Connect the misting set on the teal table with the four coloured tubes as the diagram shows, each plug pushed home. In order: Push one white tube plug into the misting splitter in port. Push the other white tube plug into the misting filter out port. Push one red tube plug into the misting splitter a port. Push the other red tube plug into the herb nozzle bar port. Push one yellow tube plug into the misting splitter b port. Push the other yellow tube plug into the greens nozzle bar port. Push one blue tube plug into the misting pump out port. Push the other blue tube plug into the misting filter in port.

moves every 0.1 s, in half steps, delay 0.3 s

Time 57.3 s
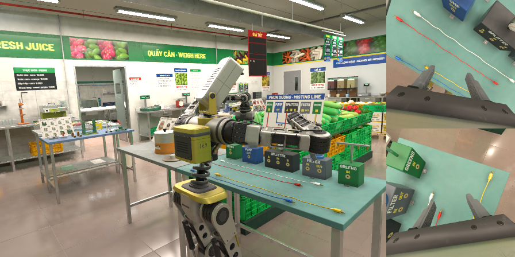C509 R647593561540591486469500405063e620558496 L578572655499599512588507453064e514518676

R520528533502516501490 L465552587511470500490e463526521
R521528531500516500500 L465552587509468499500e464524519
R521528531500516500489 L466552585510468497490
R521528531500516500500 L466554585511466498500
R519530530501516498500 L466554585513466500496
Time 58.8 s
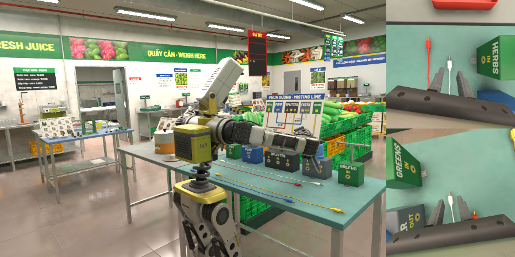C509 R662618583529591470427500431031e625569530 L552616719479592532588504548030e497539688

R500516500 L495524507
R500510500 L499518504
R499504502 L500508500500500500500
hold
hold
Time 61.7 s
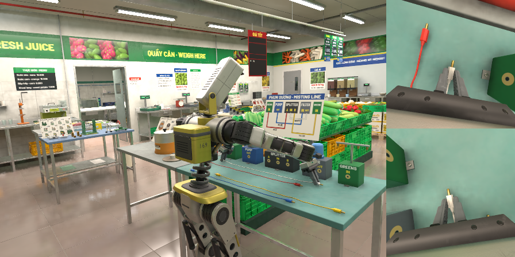C509 R663636584529590468425500433015e622577535 L549635722474591533578499562015e502551688

R503484503497468501500 L521458484499536491500
R502486507498466499500 L528462476499536491500
R502486507498466499500 L535466468498536493500
R501488509497468501500 L542472458498536493500
R501490509497468501500 L550478448499536491500
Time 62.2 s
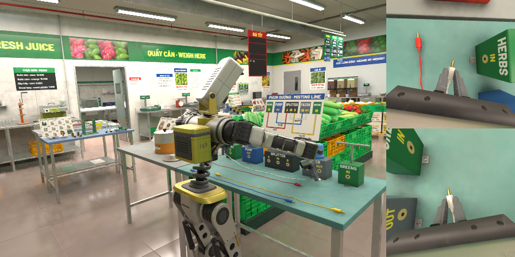C509 R664631585537590477450499414015e623573529 L554621718494592538594492533015e491543689

R500490511498466499500 L555482439499536491500e510484497
R499490510498466499500 L563486429499536491500
R500492513497468501500 L570490423498536493500
R499494515497468501500e502488488 L573494420498536493500
R498496516498468499500e502488488 L574498418498534493500
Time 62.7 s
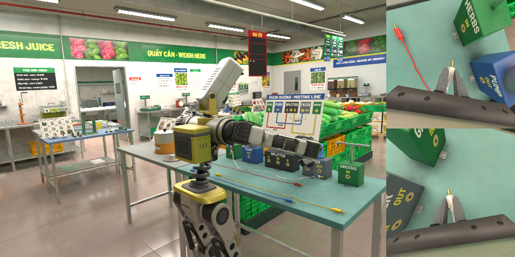C509 R664628588543589487477497403015e624572525 L566615705512592536599486502015e491541689

R498496516500468500500 L574500416498530493500
R497496516499466502500 L576504417499530491500
R497496516497466501500 L574506418498530493500
R498498516498468499500 L575508420498530493500
R498500516498468499500 L575512420498530493500e562506473
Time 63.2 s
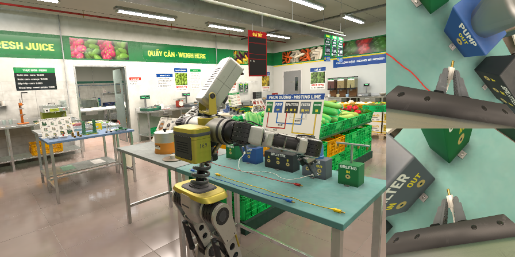C509 R663627592545589499508495400015e624569522 L587614682529591529594479472015e504540687

R498500516497466501500 L577514421499532491500
R498500516497466501500 L576516423499534491500
R499500515498468499500 L574524429499534491500
R498502512498468499500 L568528439499534491500
R499504510500472500500e501490492 L553526459499530491500
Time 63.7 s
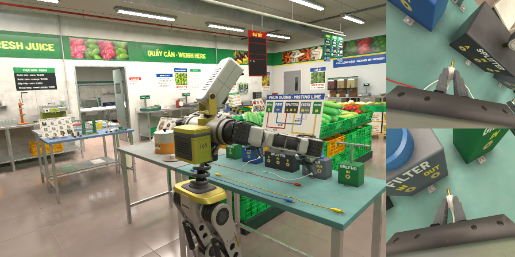C509 R663626597542590512542493409015e624569520 L609618658543589515578473443015e524544678

R500504506500478500500e501490496 L536522477498524493500
R501502504499486502500 L522520491499514496500
R499502502499492502500 L513518500501506498500
R499502502500496500500 L508510503500502500500
hold
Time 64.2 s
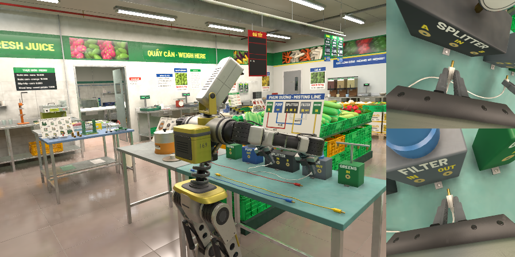C509 R663627599538590521561492421015e625567518 L622625648551586503560468427015e533551672

hold
hold
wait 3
R514498503 L504502512
R530498506498498499500 L510504525501502498500
R534498512 L518504528
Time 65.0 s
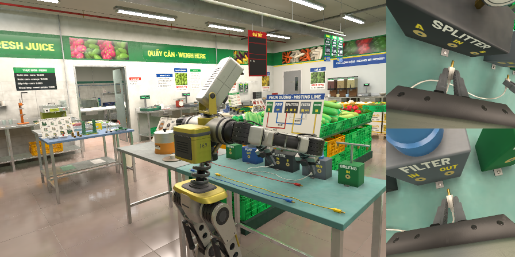C509 R662627599538590521563492423015e624567518 L623626648551586503559468426015e533552672

R531500513 L520502526
R521500512 L517500519
R514500509500500500500 L511502510
R510498508 L508500507
R510500508 L510500508
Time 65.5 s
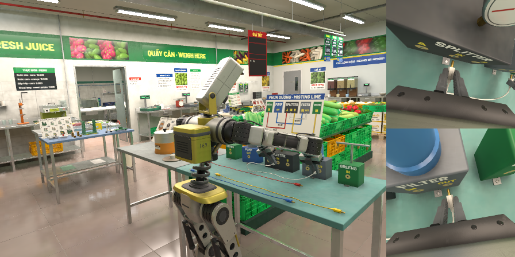C509 R670627602538590521563491423015e625567523 L627627654551586502558467426015e534554671

R514500509 L513500511
R516500514 L516500514
R521500518 L519500517
R523500519 L522500521
R525500519 L522500521
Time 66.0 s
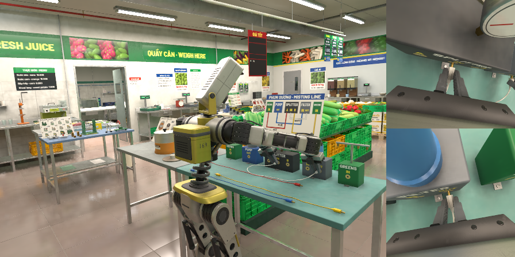C509 R672627604537590521564491423015e625568526 L630627656551586502558467425015e535555670

R523500519 L524500521
L519500517
hold
R513500511 L511500510
R507500505 L504500506
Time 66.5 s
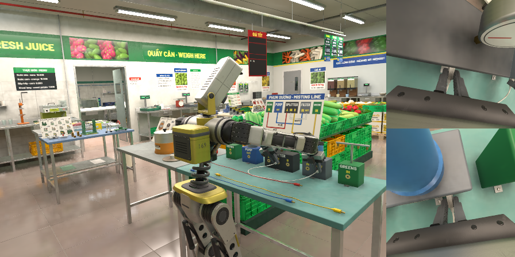C509 R674627605536591519563491423015e625568531 L632627658550587501558468426015e537557668

R503500503 L501500503
R500500500 L498500499
hold
hold
R502500501500500500516 L499500502500500500516
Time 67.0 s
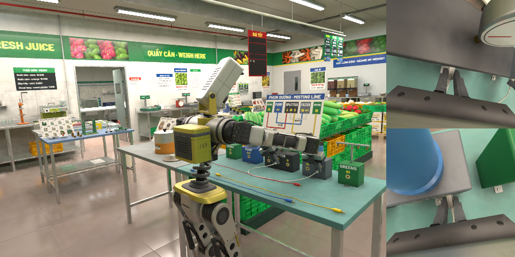C509 R674627605537591520563491423015e625568529 L632627658551586502558468425015e537556669

R500496500 L497498501
R494484498500502500500 L488486504502496501500
R486472493500508500500 L474472508501490503500
R481466487501520498500 L456464516501478504500
R478464484501530498500 L439466527501468509500
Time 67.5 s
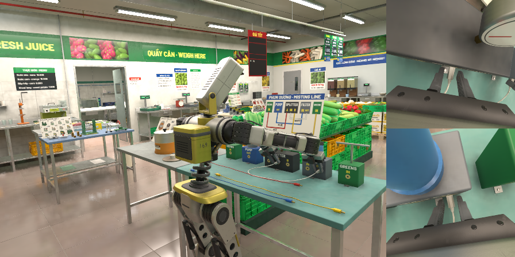C509 R674626605537590521563491423031e625568528 L631627658551586503558467426031e536556669

R474466484502534501500e504482495 L427468538501464509500
R472470484502534501500 L418470547501464509500
R470474483502534501500 L411474553501464509500e444462531
R468478482502536501500 L407480558501464509500e439464529
R466482482502536501500 L405486560499466508500
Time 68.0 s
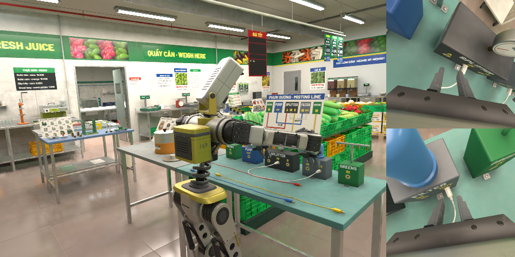C509 R667616601542590511541492409031e626564525 L613617666543589517579473445031e525544678

R465486484502534501500 L404488562499466510500
R465488484503534499500 L404490562500468511500
R465492484500534500500 L404494562501470509500
R465496484502534501500 L403498563502470507500
R465500484502534501500 L405500564501468509500e432496512
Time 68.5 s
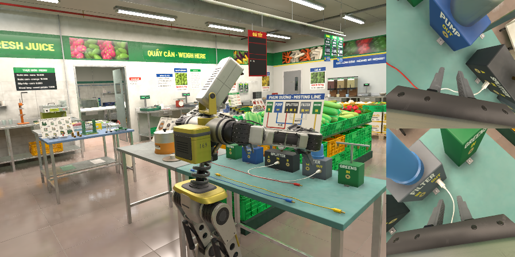C509 R658611596544590499509495401031e626563525 L588612683528591529594479473031e507538686

R465504484502534501500 L406502562501468509500e436496507
R467506486502534501500 L408502563501470509500e437502505
R467508486502534501500 L406506562501470509500e437510503
R469510485502534501500 L406510562501468509500e436512501
R471516486500534500500e500500511 L408512563501466509500e441524500
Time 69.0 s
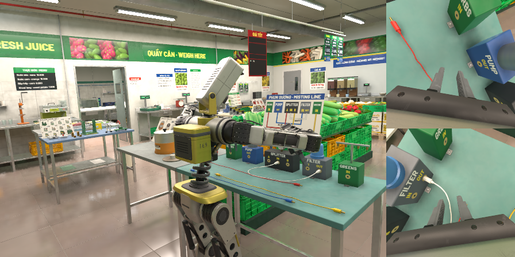C509 R648611592542590487476496403031e626565527 L562612700512592536599486501031e487538689

R472518488500534500500e502490513 L410514562501464509500
R475520491503534499500e501492509 L414520559501462509500
R478524490503534499500e500494511 L420522552501462509500
R482526491502534501500e500494511 L434526542501464509500
R486528493502534501500e500496511 L446528534501464509500
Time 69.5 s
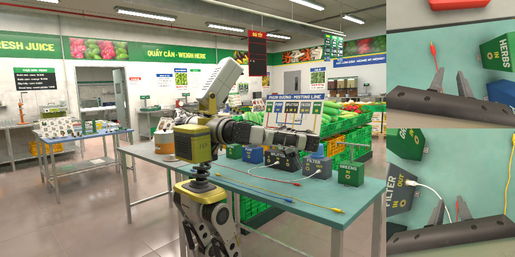C509 R640616589536590475446498416031e626565530 L537616717493592538594494534031e473542689

R489526496502530501500e499502508 L460526522501468509500
R492522497502522501500 L476522513502476505500
R497520497502514501500 L489520507501486503500
R498516499 L494516504501492503500
R498510499500502500500 L497510501e504510501
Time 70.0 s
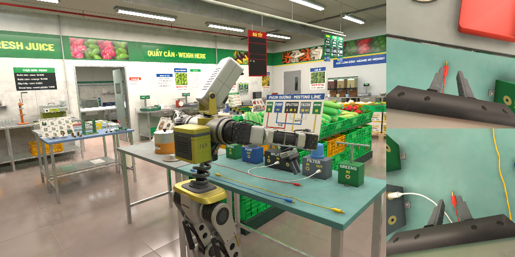C509 R637622587528591468426499433031e625564533 L524622725476591534581500559031e472545689

hold
R500500500
hold
hold
R498512499500496500500 L498510493
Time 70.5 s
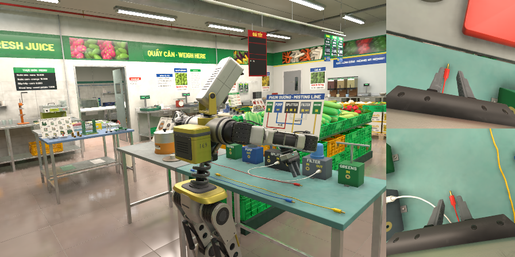C509 R636625587526591467423500437031e625566533 L523625726473590533577500563031e474547689

R496528499500494500500 L498522489
R498540499500494500500 L497536490
R497542501501492498500 L500544494
R497538501 L501540498
R498528499500498500500 L500530500
R500520500 L500520500
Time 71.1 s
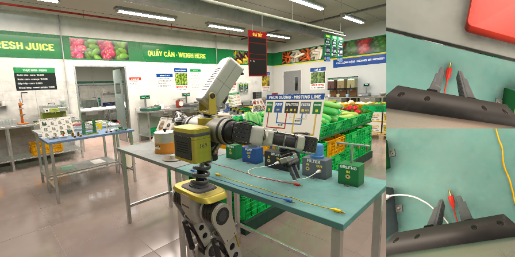C509 R636630586527591468425499434031e625569533 L522630724473590533577500563031e475548689

R500512500 L500512500
L500506500
hold
hold
R502500501500500500469 L500500500498498499469
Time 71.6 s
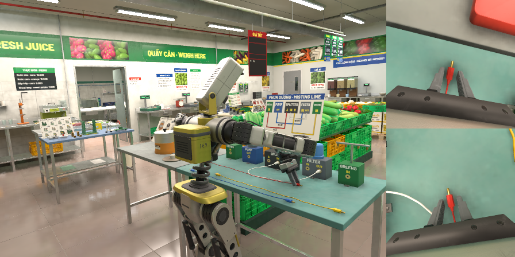C509 R636637587529591469427500432031e624572533 L522637724473590533577500563031e477551690

hold
R500500500 L500500500500500500500
hold
hold
hold
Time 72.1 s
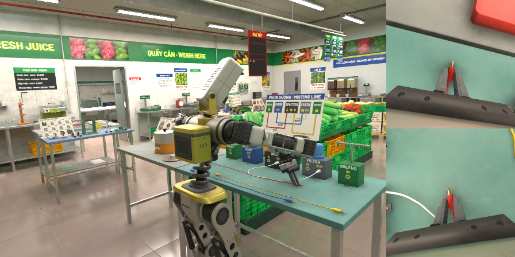C509 R636637587529591469427500432014e624572533 L522637724473591532577500564015e477551690

R501480503500496500500 L501482503500504500500
R502460505503492499500 L505464504499510502500
R506450508506482500500e509468486 L509456505501522504500
R507450515506470500500 L512456508500532506500
R507452524508464501500 L517458512500536506500
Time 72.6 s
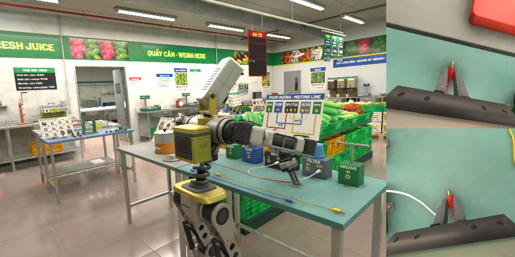C509 R636635587530591470428500431014e624572533 L522635724473591533578500562014e477550690

R504456531509464499500 L521464514500538506500
R501462539509464499500 L525468513502538507500
R498466548509464499500 L527472514502536507500
R491472556509466499500 L530478513500536506500
R484476562511466500500 L532482511500538506500
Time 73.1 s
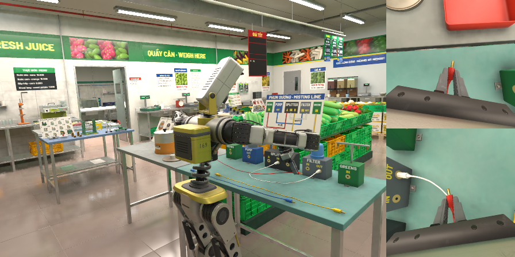C509 R637622593537592486451507413014e626564529 L527624727480589540594505535014e474547689

R479482571510464501500e499492527 L533486509502538507500
R473486577508464501500e497492537 L535488508502536507500
R466490584509464499500e495496545 L534494506500536506500
R460494588511464500500e492502548 L535498504500538506500e513492500
R457500591511464500500e488504553 L535500502500538506500
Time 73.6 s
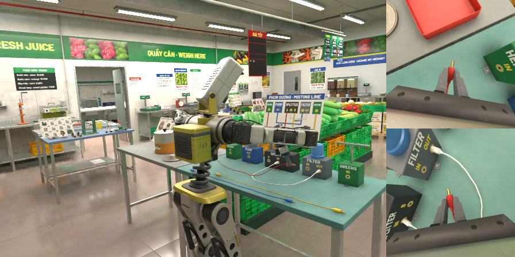C509 R634615610537592507483515403014e626561534 L535618730490588547599512500014e475545689

R454504594511464500500 L536502500500536506500
R452508593511464500500 L532508499500536506500e506514502
R450510593511464500500 L532510499500538506500e506518502
R451516591509464499500 L530514498500538506500
R454520588509466499500 L531516496502536507500
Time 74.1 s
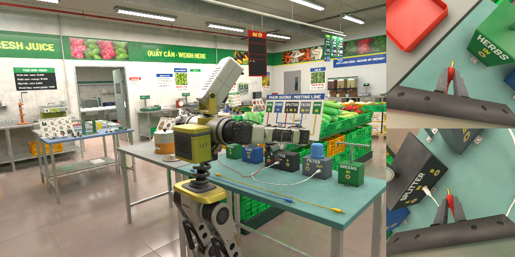C509 R622615635532591528517523404014e623562548 L545618731501587548592518466014e479543689

R461524580511466500500 L529520497502536507500
R470528568510466501500e477514534 L525522500501536504500
R480528550508470501500 L521520501501532504500
R490524535506476500500 L515518501501524504500
R499522521504486499500 L512516502499514502500
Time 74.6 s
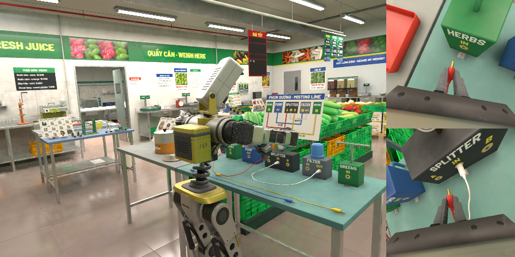C509 R610620659520587544547531417014e616566563 L553623730512588547573524436014e482546690

R504518512502494501500 L509514505499508502500
L504510501
hold
L500498500
hold
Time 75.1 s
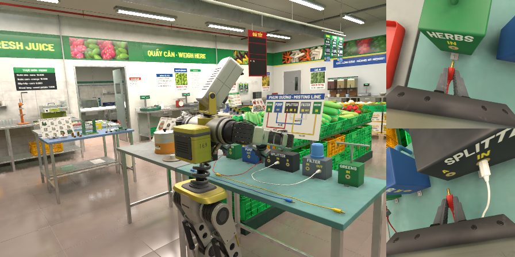C509 R609626666513586550559534427014e612570568 L557627731517588544560526425014e484548690

hold
L500500500
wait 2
R513504500 L505500510
R525506500 L512498521501500498500
R530506504 L517498523
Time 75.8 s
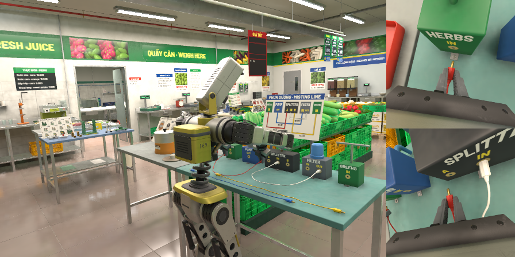C509 R609626666513586550559534427014e612570568 L557628731517588544561526425014e485548690

R529504508 L518498521
R520502509501500498500 L516498516
R512502508 L511500510
R508500507 L510500508
R510500508 L510500508
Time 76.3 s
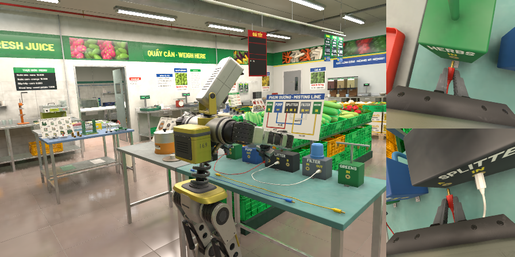C509 R616627667513586550559534427014e612570568 L561627736518588544561526425014e488549690

R513500511 L511500510
R516500514 L516500514
R522500516 L521500518
R525500519 L522500521
R523500519 L524502521
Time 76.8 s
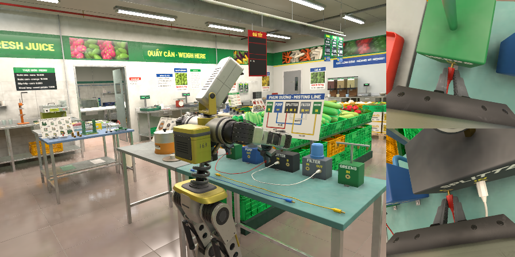C509 R618627670513585550559534427014e610570570 L563627738518588544561526425014e492549690

R523502519 L522502521503502497500
R520500516
R518500515
R511500510 L512502513
R505500504 L506502506
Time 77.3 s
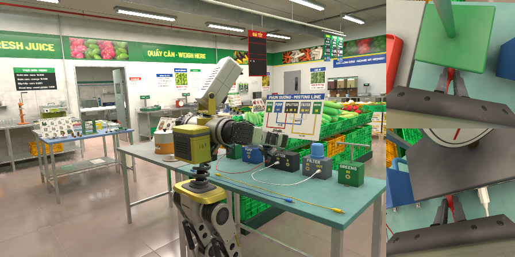C509 R620627671512586549559534427014e607570574 L565627739516589543561526425014e497551689

R502500501 L503502503
R499500497503500499500 L501500503
L501500503
hold
hold
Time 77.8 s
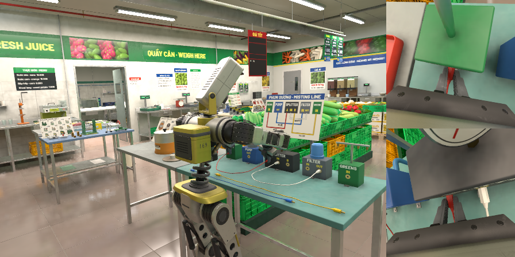C509 R620627671513585551559534427014e609571572 L565627739517588544560526425014e494550690

R500500500500500500516 L501500503500500500516
R501498498 L500498500
R501488485500504500500e515486488 L497490490500498500500
R500474470498508499500 L491478482501494498500
R504466446496520501500 L488470473501486498500
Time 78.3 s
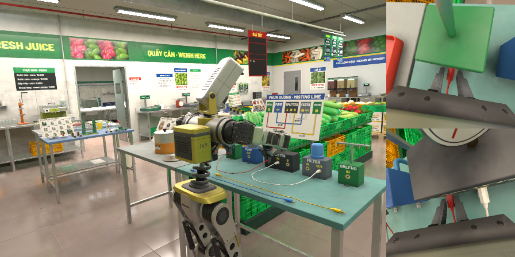C509 R620627671513585551560535427030e609571572 L565627739518588544560526425030e494550689

R510466425491530501500 L487468466499476496500
R515470410491532501500 L487470459499472496500
R516474402491532501500 L484474456499472496500
R518478396492530499500e533482431 L482476449499472496500
R518482394492528499500e530480428 L479478444499472496500e485482499
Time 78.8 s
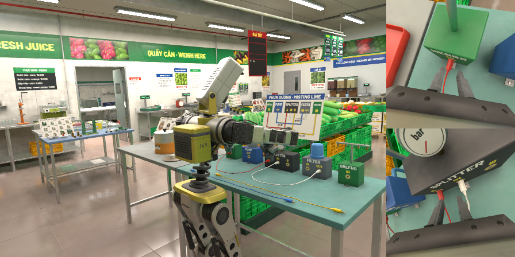C509 R621619657521587544546531417030e616566563 L562620733514588546571524433030e490546690

R518486394493526502500e524484426 L478482441499472496500e490482499
R520488395493526502500 L478484437499472496500
R520490395493524502500 L477488433499472496500
R518492394493524502500 L478488431499472496500
R518496394493524502500 L478492429499472496500
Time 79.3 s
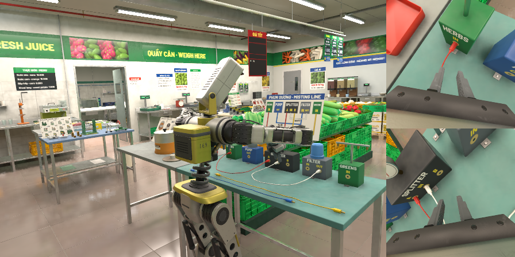C509 R626614626532590531520525405030e625561539 L556614716504587549588520457030e486542689

R520496395493522502500e500488417 L477494428498474495500
R520498395493522502500e494484420 L477496426498474495500
R520498395494522500500 L475496426499472496500
R520500395493522502500 L475500426499472496500
R521502393493522502500 L477502426499472496500
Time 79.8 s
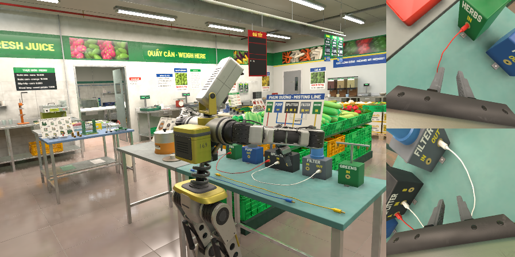C509 R631612600536591520501521402030e626559521 L550611698497587548596515478030e486541689

R520502395494522500500 L477504426499472496500
R520502395494522500500 L477506428499472496500e533498497
R520504395493522502500 L478508431498472495500
R520506395493522502500 L479510433499472496500
R521508397494524500500 L480512436499470496500
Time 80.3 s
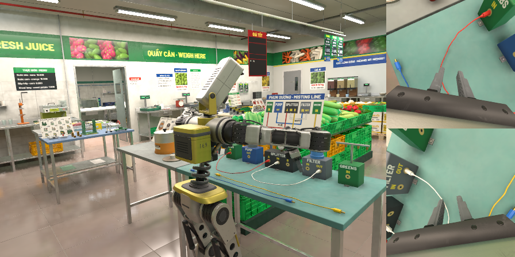C509 R637612568538592506478515404030e618556493 L543612676488588546599510507030e493541689

R520510397494526500500 L481514438499470496500
R520510397491526501500 L482516443498472495500
R520512395491526501500 L483516447499472496500
R520518397491530501500 L484518454499472496500
R517522398491532501500 L489522460500472494500
